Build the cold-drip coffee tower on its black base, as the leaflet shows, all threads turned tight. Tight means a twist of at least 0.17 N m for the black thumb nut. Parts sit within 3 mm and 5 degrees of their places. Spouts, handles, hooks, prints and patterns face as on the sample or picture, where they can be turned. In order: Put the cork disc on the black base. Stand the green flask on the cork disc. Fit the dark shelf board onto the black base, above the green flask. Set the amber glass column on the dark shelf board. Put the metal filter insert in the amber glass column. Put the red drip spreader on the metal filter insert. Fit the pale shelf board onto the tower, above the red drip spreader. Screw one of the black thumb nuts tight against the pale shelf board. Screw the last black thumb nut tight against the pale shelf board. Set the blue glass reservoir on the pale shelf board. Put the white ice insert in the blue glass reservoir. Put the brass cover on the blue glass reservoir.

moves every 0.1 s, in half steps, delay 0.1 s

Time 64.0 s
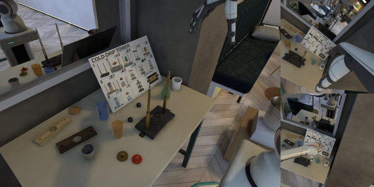C540 R572571429500600499423500564136t521485675i530648677m506649678r482650673l460647646e609509309

hold
R500504500
R500518500e500518500
R500536500e500536500
R500548498e500544500
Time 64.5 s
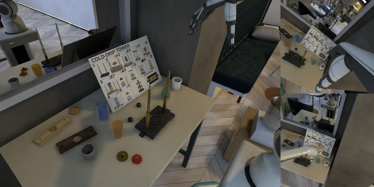C540 R572574429500600499423500564136t521485675i530648677m506649678r482650673l460647646e609511309

R500548498e500542498
R500544500e500542500
R500540500e500540500
R500534500e500540500
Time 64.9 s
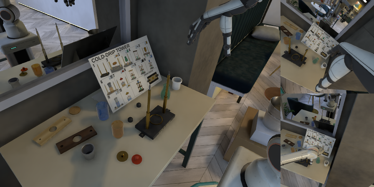C540 R572584429500600499423500564136t521485675i530648677m506649678r482650673l460647646e609520309

R500520498e500536500
hold
hold
hold
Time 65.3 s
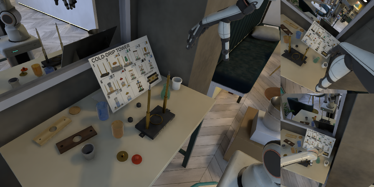C540 R572588429500600499423500564136t521485675i530648677m506649678r482650673l460647646e609527309

hold
hold
Rm500498500
Ri497500500m500479499r500489502l500498501
Ri494500500m500443482r500447494l502472509
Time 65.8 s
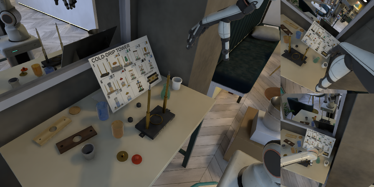C540 R572588429500600499423500564136t521485675i530649677m506647678r482649673l460647646e609527309

Ri493500499m502425449r502413457l508428497
Rm503444435r504430429l510415458
Rm503476453r502471435l506448433
Ri499500500r501496468l502486453
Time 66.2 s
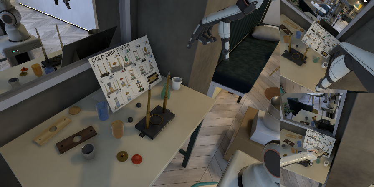C540 R572588428500600499423500564100t521484675i522648676m508564617r485557614l469557622e609527309

Rm500499494l500501479
Rm500500498r500500497l501501494
Rl501501496
R498500500t500502501i500491502l501501498
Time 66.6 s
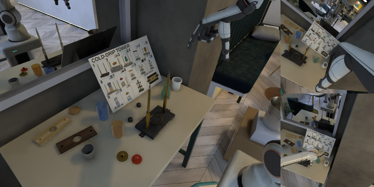C540 R572588429500600499423500564099t521484675i522648676m509562606r485557595l470555586e609527309

R482504496t500507501i500486502
R461508492t500512501i500484501l500500499
R435514489t500513501i500488500
R415520485i500488500
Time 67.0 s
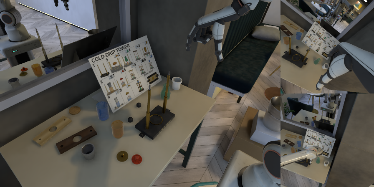C540 R566589428500600499423501564082t521493677i522631678m509562606r486557594l470556585e610527309

R403524483i500488500
R397524483t500503498i500488500
R395526485t500509499i500488493
R395528485t500511500i500488486
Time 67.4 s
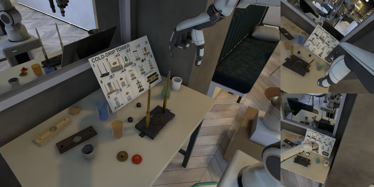C540 R545595424501600499423502564065t522502677i522615678m509562606r486557594l469556585e611527311

R393528486t500513500i500495491
R397528487t500512499i500498493
R397528487t500511495
R397530487t500510490
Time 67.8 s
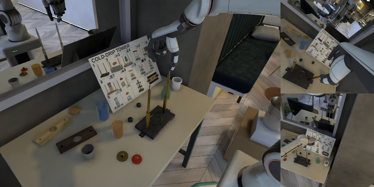C540 R522601421502600499423502564043t522519676i522605664m509562606r486557594l469556585e608526319

R395530489t499505492
R399532489t500504491
R394532491502498502500t500502500i500497499m500500499r500500499
R394534491504494502500t500499500i500499500r501500500
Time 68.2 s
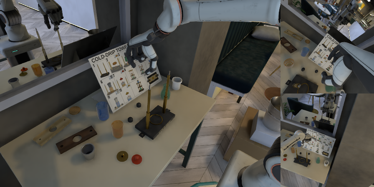C540 R499608419502600499423502564034t522527664i522605663m509562606r486557594l469556585e600527328

R398536491506490503500t500500497i500501500
R398538491508488503500
R398538493508486503500t500501497m500500501r499500500
R398540495508484501500
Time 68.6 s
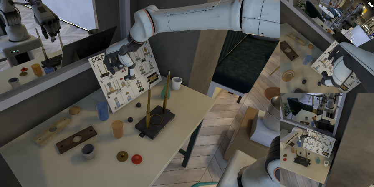C540 R476616417502600503418500558034t522528662i522605663m509562605r486557594l470556585e587531336

R402542495508484501500
R404544496508484503500
R404548498508484503500
R407552502508484501500
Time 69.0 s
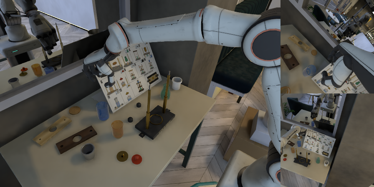C540 R454626416503600508412499547034t522528662i522605663m509562606r486557594l470556585e571539344

R409558502508484501500
R413562503508486503500
R421568505508486503500
R427576506508484503500
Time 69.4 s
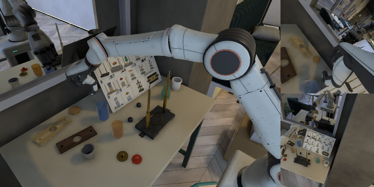C540 R434639416503599513407498537034t522528662i522605663m509562606r486557594l470556585e555552350

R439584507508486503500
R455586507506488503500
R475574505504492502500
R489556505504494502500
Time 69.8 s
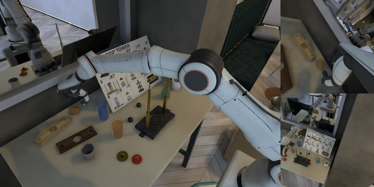C540 R422657418503598517404498527034t522528662i522605663m509562606r486557594l470556585e543567354

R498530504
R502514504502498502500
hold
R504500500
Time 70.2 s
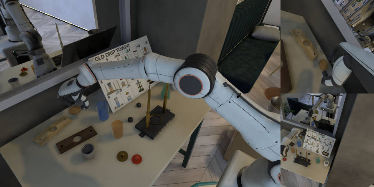C540 R421664418501598519403497525034t522528662i522605663m509562606r486557594l470556585e541571356

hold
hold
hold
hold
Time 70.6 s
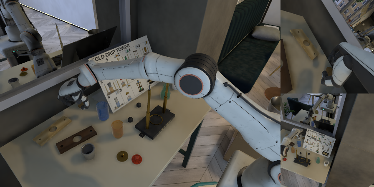C540 R421664418501598519403496525034t522528662i522605663m509562606r486557594l470556585e541571356

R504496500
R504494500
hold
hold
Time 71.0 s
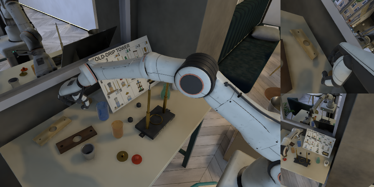C540 R421664418501598519403496525034t522528662i522605663m509562606r486557594l470556585e541571356

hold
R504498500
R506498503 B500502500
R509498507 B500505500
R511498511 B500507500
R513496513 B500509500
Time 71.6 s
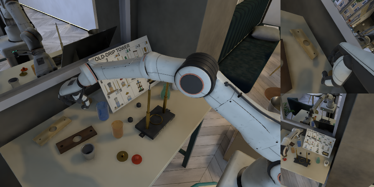C540 R422664419501598519403496525034t522528662i522605663m509562606r486557594l470556585e541570355

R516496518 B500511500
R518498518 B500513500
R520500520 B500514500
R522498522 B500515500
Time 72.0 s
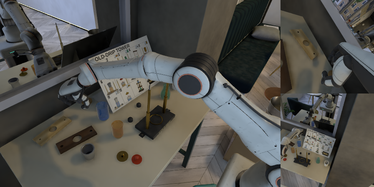C540 R421663419501598519403496525034t522528662i522605663m509562606r486557594l470556585e540570353

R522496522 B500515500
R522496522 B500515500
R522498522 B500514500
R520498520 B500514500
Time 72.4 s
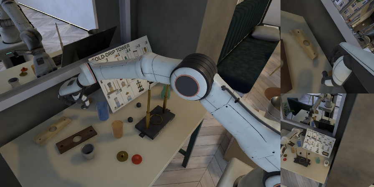C540 R421663419501598519403496525034t522528662i522605663m509562606r486557594l470556585e537569350

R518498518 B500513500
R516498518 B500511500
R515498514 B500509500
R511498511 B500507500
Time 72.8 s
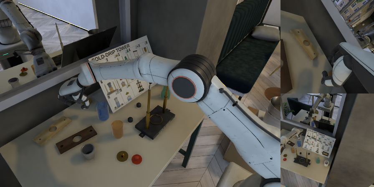C540 R421663418501598519403496525034t522528662i522605663m509562606r486557594l470556585e535568348

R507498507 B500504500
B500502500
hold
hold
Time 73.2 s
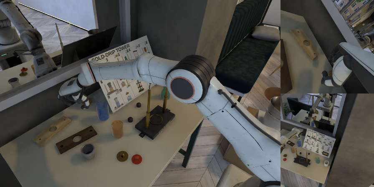C540 R421664418501598519403496525034t522528662i522605663m509562606r486557594l470556585e535568347

R508492515500506500500
R516488534502514500500
R521488547504522500500
R524492553504526498500
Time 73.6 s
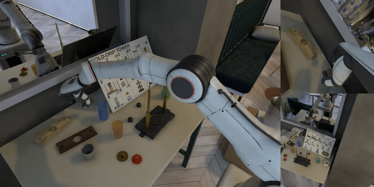C540 R423662422502598519405496530034t522528662i522605663m509562606r486557594l470556585e535568347

R521502547504522498500
R516510536504518498500
R508512517502512498500
R504508504
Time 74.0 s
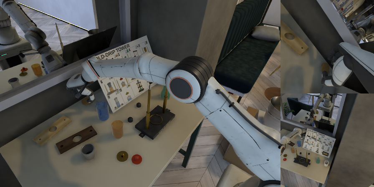C540 R427663432506598521411496546034t522528662i522605663m509562606r486557594l470556585e535570349

hold
R500498498502500500500
hold
hold
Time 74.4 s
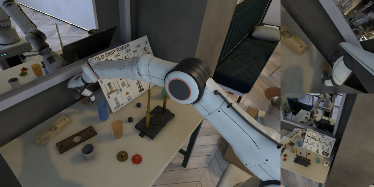C540 R427664433507598521412496548034t522528662i522605663m509562606r486557594l470556585e534571349

R501506508502500500500
R500514518504500498500
R501522524504500498500
R499524524504500498500
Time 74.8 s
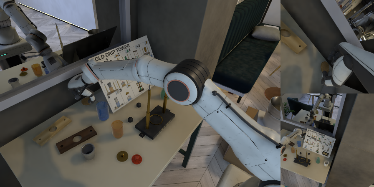C540 R427666435508597522412496548034t522528662i522605663m509562606r486557594l470556585e533573350

R499524524
R500524520
R503522512
R502516504t501502495i501497495
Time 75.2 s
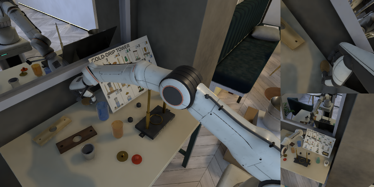C540 R427672440509597524412497548034t522528662i522605663m509562606r486557594l470556585e531580353

R502510500t502505493i502495494
Ri501495495
Rt500501501i499500500
Rt499501503i500496500m500500498r500500498l501500499
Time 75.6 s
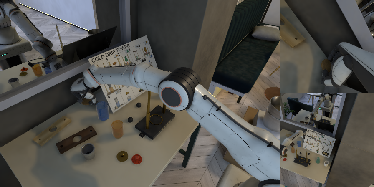C540 R427675441509597524412496548028t524532656i523602657m509562606r486557594l470556585e531581354

R500496498t499502503m500500495r500501496l501500497
Rt500503500i501496498r500500496l501500496
R502496500t501504498m500500496r500501496
R502494500t501505498i501496498m500500496r500501497l500501497
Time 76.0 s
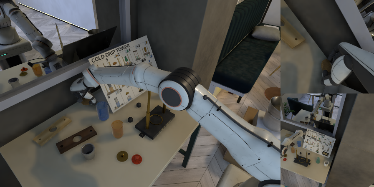C540 R427674441509597524412496548029t522531659i523601658m509562601r486557590l470556582e531581354

R502490500t501506498i501495498m500500496r500501497l500501497
R502484498t500506498i501494498m500500496r500501497l500501497
R503478492t500507498r500501497
R504472484i501493497m500501497r500501497l501501498
